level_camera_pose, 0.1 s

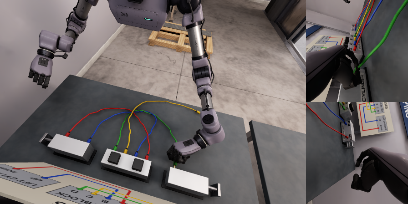R -507 538 479, -50 79 -36, 43 -13 -89, 11, tips 15 28 109, 23 65 110, 5 44 74, -11 40 66, -27 37 59. L 157 650 156, -26 76 -60, 96 24 -10, 2, tips 15 -33 108, 22 -57 110, 5 -45 62, -12 -43 56, -28 -41 51. Base. Camera 700, 7 79 60, 100 -9 0
R373634370450579464543487411011t500500500i500500500m500500500r500500500l500500500 L539662289474576440596524490002t500500500i500500500m500500500r500500500l500500500 B500500500

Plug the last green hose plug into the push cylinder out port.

R373634370450579464543487411012i500501499r500500499 L539662288475576440596524490000t502491496i499510494
